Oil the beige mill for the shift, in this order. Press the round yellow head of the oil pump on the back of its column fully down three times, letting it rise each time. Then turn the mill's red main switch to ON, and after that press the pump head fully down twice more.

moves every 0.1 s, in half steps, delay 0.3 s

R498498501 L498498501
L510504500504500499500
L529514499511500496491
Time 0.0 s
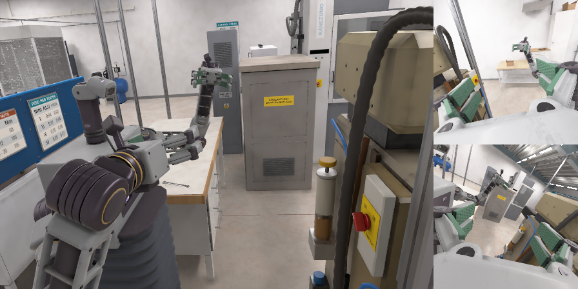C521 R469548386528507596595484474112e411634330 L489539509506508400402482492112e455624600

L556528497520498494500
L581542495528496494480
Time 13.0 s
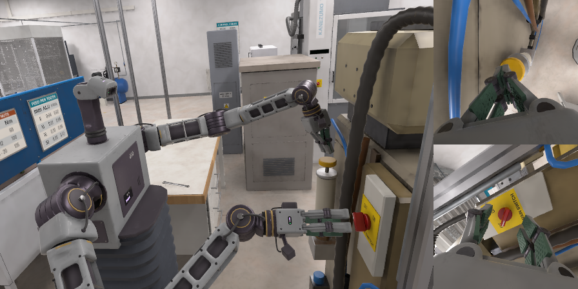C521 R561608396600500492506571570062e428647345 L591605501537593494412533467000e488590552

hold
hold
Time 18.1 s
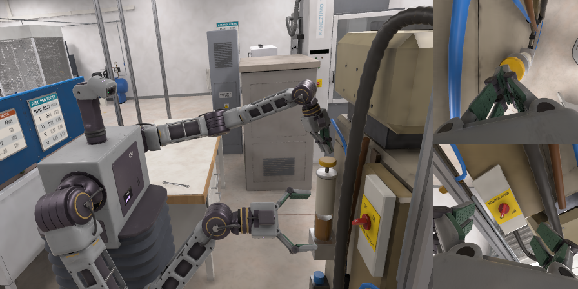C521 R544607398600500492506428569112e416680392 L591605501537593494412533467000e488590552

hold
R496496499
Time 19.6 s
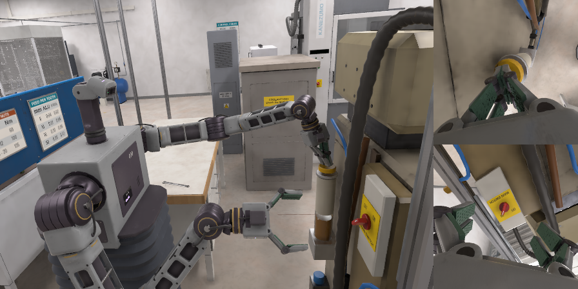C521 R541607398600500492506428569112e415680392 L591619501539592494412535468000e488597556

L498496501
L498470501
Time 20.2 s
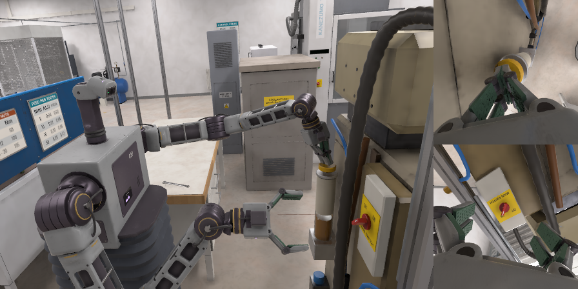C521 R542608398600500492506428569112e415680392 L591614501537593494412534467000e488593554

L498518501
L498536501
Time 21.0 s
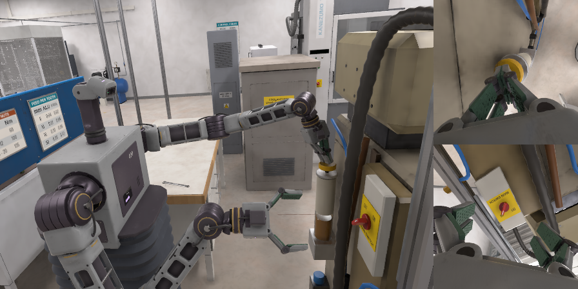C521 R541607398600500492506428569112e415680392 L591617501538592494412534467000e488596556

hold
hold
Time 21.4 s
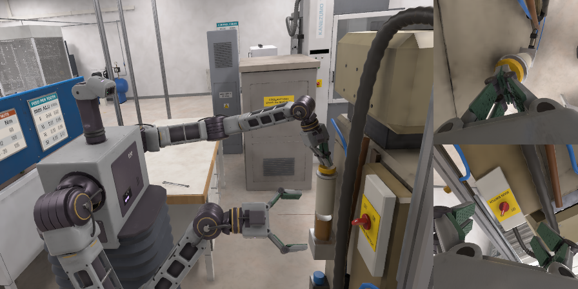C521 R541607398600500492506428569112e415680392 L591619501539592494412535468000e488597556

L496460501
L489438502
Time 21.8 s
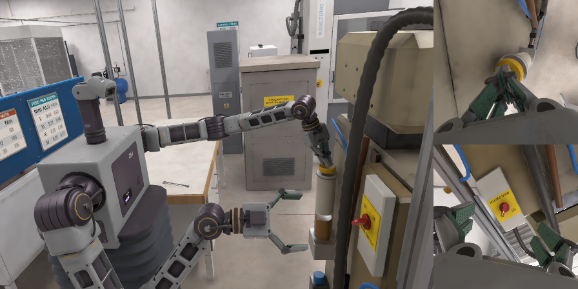C521 R542608398600500492506428569112e415680392 L591616501538593494412534468000e488594554

L439420504498500500540e495482519
L424438507500500500540e490500535
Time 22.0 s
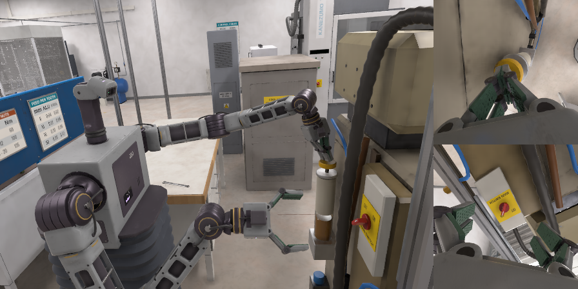C521 R542608398600500492506428569112e415680392 L591610501537593494412533467000e488591555

L414458508500500500540
L410470507500500502540
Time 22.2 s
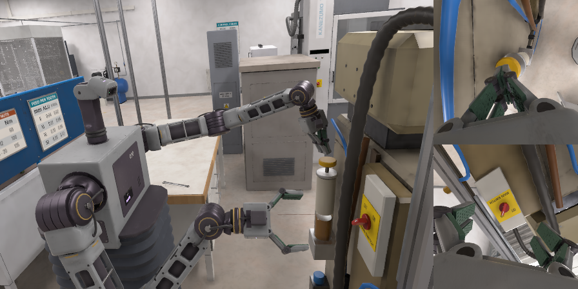C521 R542607398600500492506428569112e415680392 L586601501537593494412533467002e487589558

L419482505500500502540
L431490504500500502540
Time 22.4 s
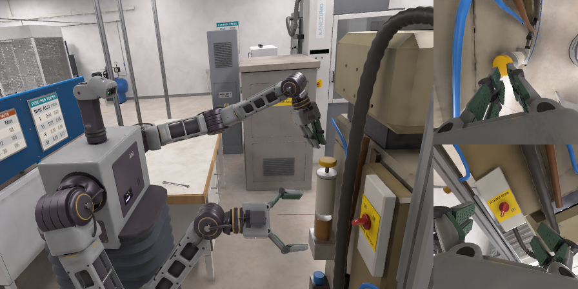C521 R541607398600500492506428569112e415680392 L578596502538592494412534467036e485590563

L448494502500500502529
L465496502e492498517
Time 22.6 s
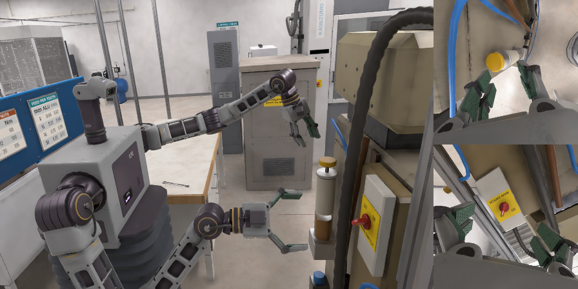C521 R541607399600500492506428569112e415680392 L568593503538592494412534467073e483591569

L481498502e496492507
L492498500
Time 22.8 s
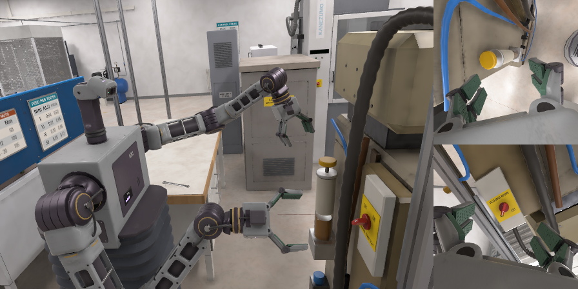C521 R541607399600500492506428569112e415680392 L561592504538592493412534467112e482592572

hold
hold
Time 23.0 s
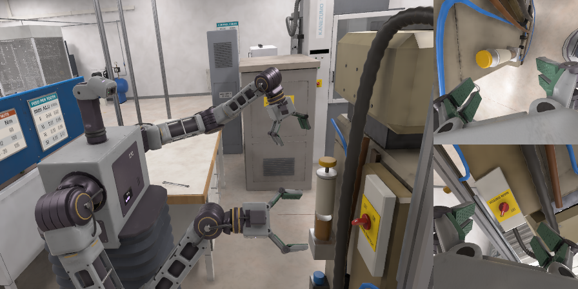C521 R541607399600500492506428569112e415680392 L559593504538592493412534467112e481591574

hold
hold
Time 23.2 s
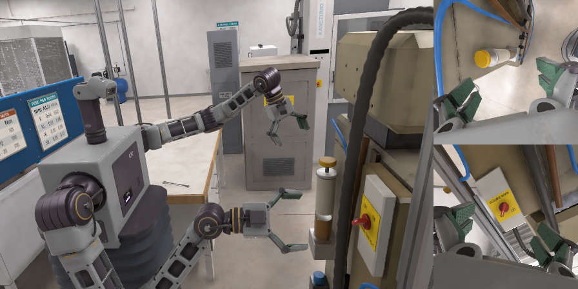C521 R541607399600500492506428569112e415680392 L559593504538592493412534467112e481591574

L496496499
L497496497
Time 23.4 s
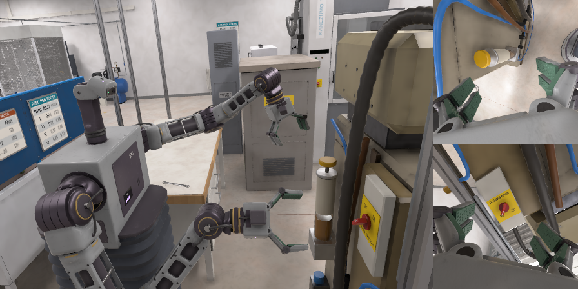C521 R541607399600500492506428569112e415680392 L559593504537593493412533467112e481591574

hold
hold
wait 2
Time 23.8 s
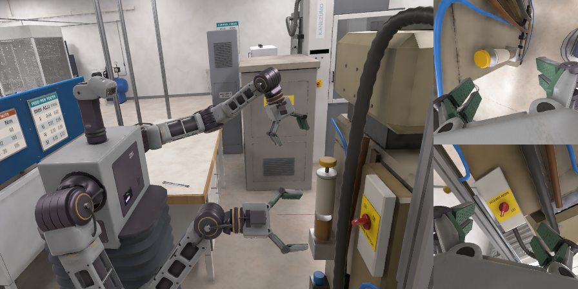C521 R541607399600500492506428569112e415680392 L559593504537593493412533467112e481591573

hold
hold
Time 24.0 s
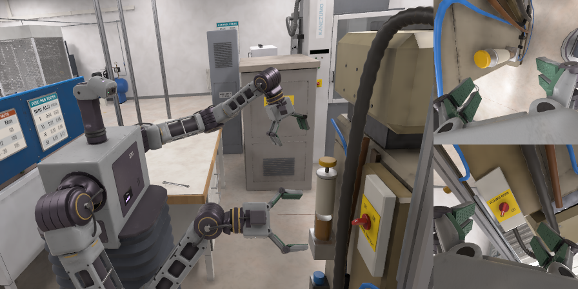C521 R541607399600500492506428569112e415680392 L559593504537593493412533467112e481591573

hold
hold
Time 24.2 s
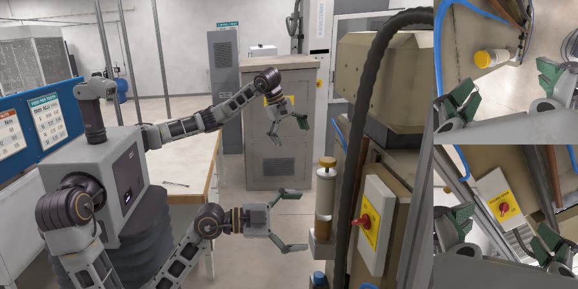C521 R541607399600500492506428569112e415680392 L559593504537593493412533467112e481591573

hold
hold
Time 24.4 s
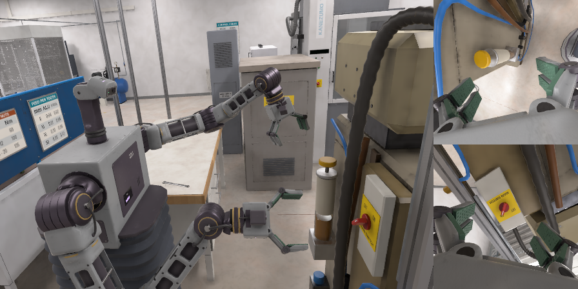C521 R541607399600500492506428569112e415680392 L559593504537593493412533467112e481591573

hold
hold
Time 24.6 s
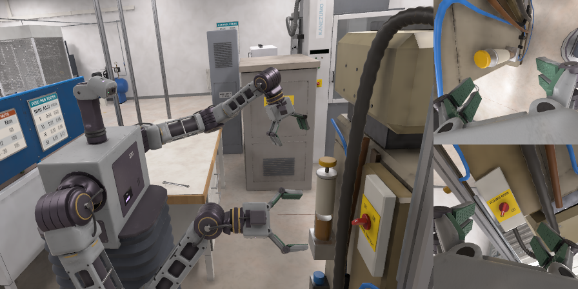C521 R541607399600500492506428569112e415680392 L559593504537593493412533467112e481591573

done
